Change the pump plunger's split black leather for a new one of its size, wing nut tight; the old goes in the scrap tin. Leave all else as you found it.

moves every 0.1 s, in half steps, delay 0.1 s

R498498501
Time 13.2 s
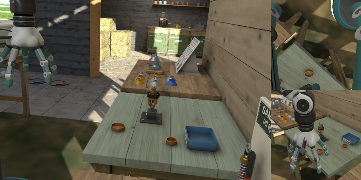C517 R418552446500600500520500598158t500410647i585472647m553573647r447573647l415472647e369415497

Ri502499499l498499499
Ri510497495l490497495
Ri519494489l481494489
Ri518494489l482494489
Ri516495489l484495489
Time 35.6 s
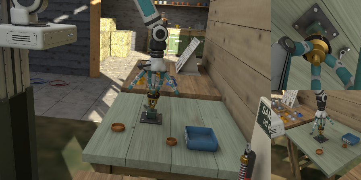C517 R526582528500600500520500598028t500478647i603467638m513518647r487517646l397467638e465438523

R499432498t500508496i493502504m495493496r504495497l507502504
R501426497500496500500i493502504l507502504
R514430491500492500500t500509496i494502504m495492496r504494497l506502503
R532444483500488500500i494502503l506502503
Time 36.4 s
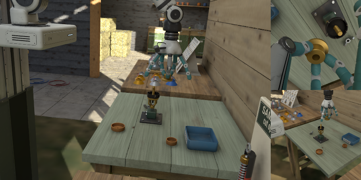C517 R542564521500600500508500600027t500479647i590471645m513518647r487517646l410471645e462434519

R557562471500486500500
R537584480499486498500
R519598489501486497500
R508602494501484497500
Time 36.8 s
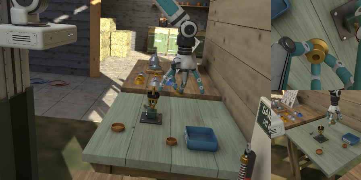C517 R554579515499600500497500600027t500479647i590471645m513518647r487517646l410471645e473450516

R503604496499484498500
R499600498499486498500
R496590500
R496574500
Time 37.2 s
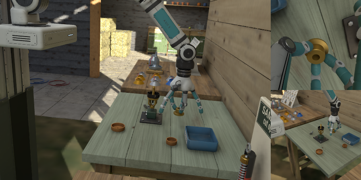C517 R555602515499600500486500599027t500479647i590471645m513518647r487517646l411471645e480467516

R497550499
R499528498
R497510499
Ri499500500m494493496
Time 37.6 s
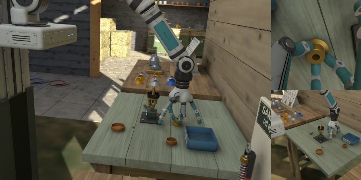C517 R555613515500600500486500599027t500479647i590471645m513518647r487517646l411471645e483477516

R497500499500498500500
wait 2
Rt500506497m496495497r503496497
R497498499t500502499m499498499r501499499
R497496499t500499500m501500500r500501500
R496492497m500501500
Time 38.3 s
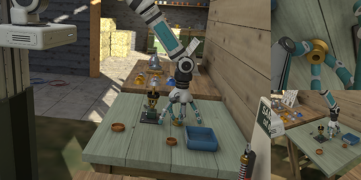C517 R555612515500600500485500599028t500478647i589471645m513518647r487518646l411471645e483477516

R496474497t500499500m500501500r500501500
R497450499t500499500m500501500r499501500
R497422499t500497500i502500499m502502500r498502500l498499499
R496404500500502500500t500494500i512496493m504505500r496505500l488496493
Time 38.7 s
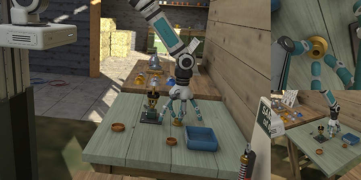C517 R555607515500600500486500599031t500477647i589471645m513519647r487519646l411471645e482472516

R490396502t500491500i516495491m506507499r494508500l487495492
R481398507500502500500t500489499i514495492m507509499r493509500l487496492
R463408515t500489500i512496491m507509500r493510501l488496491
R440424523501502502500t500491500i509497493m506508500r494508500l490497492
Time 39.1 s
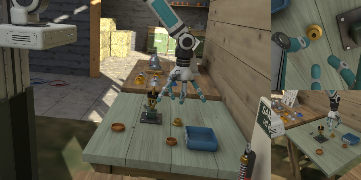C517 R552583516501600500487500599051t500466646i605466636m519527646r480527646l396466637e473450517

R422454532l493498494
R412480539500502500500i504499497l496498496
R408498540500502500500t500499500l498499498
R417510534501502502500
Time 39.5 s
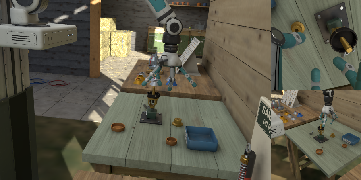C517 R537575523501600500488500599066t500459647i612464630m524533646r476533646l389464631e466439520

R449536519l499500499
R483556506
R497554499
R499536498
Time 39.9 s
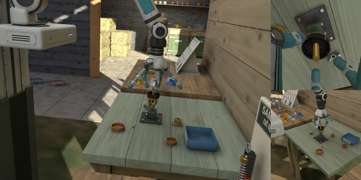C517 R526583528500600500489500599067t500459647i612464630m524534646r475534646l388464630e465438523

R497516499
hold
R497498499
hold
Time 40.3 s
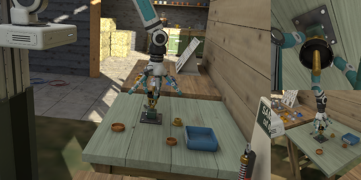C517 R526588528500600500489500599067t500459647i612464630m524534646r475534646l387464629e468441523

Rt500502500m499499500r501499500
Rt500505500m497496500r503496500
R496500497t500505500
Rt500505500m497496500
Rt500505500m497496500r503496500
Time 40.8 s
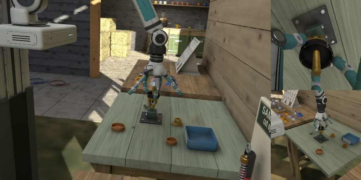C517 R526588528500600500489500599060t500463647i612464630m522531646r477531646l387464629e468442523

Rt500505500m497496500
Rt500501500m500499500r500501500
Rt500504498m498498499r502498499l501500501
Rt500507497i497501503m497495498r503495498l505502505
Rt500509496i493502506m495493497r505493497l506502505
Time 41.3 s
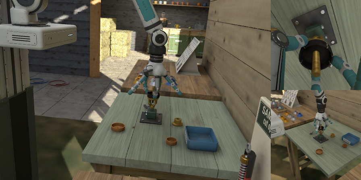C517 R526588528500600500489500599055t500466647i612464630m521529647r479530647l387463629e468442523

Rt500508497i492502507l506502505
R499494498t500508497i493502506l506502505
R497486499i494502505l506502505
R497468499i495502504l506502505
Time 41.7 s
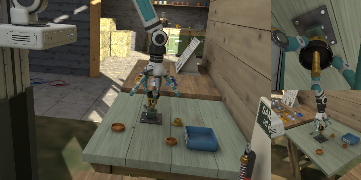C517 R526588528500600500489500599052t500467646i605466636m520528646r479528646l394466635e468441523

R497452499l506502504
R497436499
R498426496
R503422492l503501502
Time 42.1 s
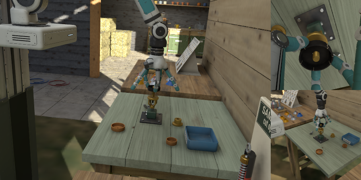C517 R526578528500600500489500599052t500467646i601467640m520528646r479528646l401468641e463435523

R511428482i499500500m495494498l504501502
R531446457
R549468435
R561484423i496501502l503501501
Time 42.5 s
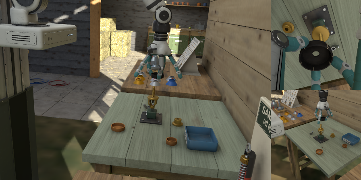C517 R530564524500600500489500599052t500467646i599468640m520528646r479528646l405469643e457429520

R566494419i494502503l504501502
R565498417
R563500418i495502503l503501501
R563502418i495502502l502501501
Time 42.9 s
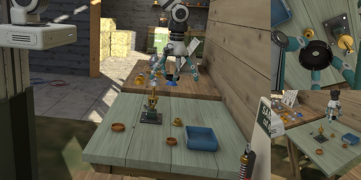C517 R544562506499600500489499599052t500467646i594469643m520528646r479528646l409470644e464436512

R563508418
R564520419
R561534423
R553552433
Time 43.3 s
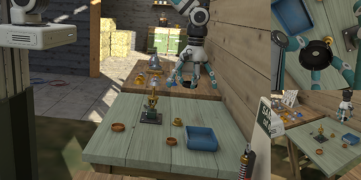C517 R559564489499600500489499599052t500467646i589471645m520528646r479528646l411471645e472450504

R544568442
R530584460
R517592475
R507578490
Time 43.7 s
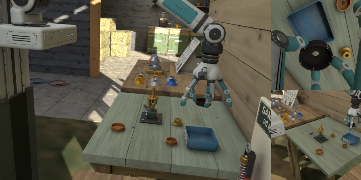C517 R569582475499600501489499599052t500467646i589471645m520528646r479528646l411471645e480477497

R501554497
R498524501
hold
hold
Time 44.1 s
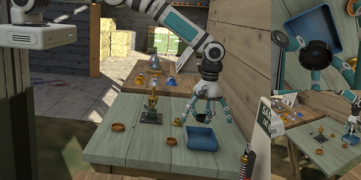C517 R570592475499600500489500599052t500467646i589471645m520528646r479528646l411471645e481484496

R497498499
R497502499499502498500
R498518496499504498500
R498536496500506500500
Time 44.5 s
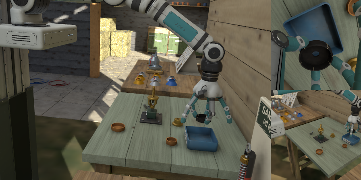C517 R570593475500600500490500600052t500467646i589471645m520528646r479528646l411471645e481484496

R498556496
R498564496500504500500
R496562497
R497552499t500507498m496493497r505495498
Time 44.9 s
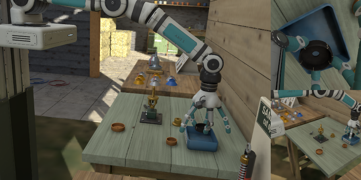C517 R570606474499600500494500600052t500467646i589471645m520528646r479528646l411471645e481499496

R497540499
R496526500
R496512500
hold
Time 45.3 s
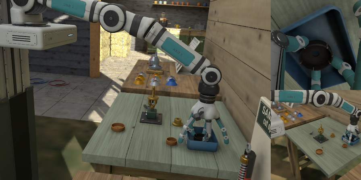C517 R570613474500600500494500600051t500467646i589471645m520527646r480528646l411471645e481507496

hold
hold
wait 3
R496496502
hold
